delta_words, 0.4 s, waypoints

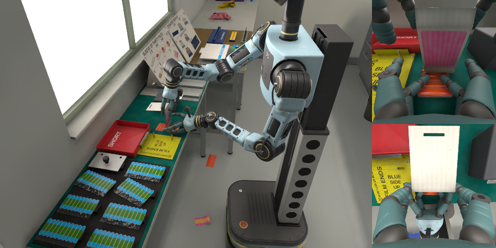R -104 765 1136, -14 99 4, 28 0 96, 61, tips 20 -39 132, 19 38 131, -19 58 132, -19 -61 132. L -101 846 1121, -91 30 28, 29 0 96, 112, tips 19 66 131, 19 -66 131, -19 -16 131, -19 20 130. Base. Camera 1675, -2 60 80, 100 3 0

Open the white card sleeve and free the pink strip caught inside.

R right 4 near 1 tipaway 0 close 15t500502500i500497500m500499500r500501500 L down 7 away 1 tipaway 0t500500500i500501500m500502500r500506502 B500500500
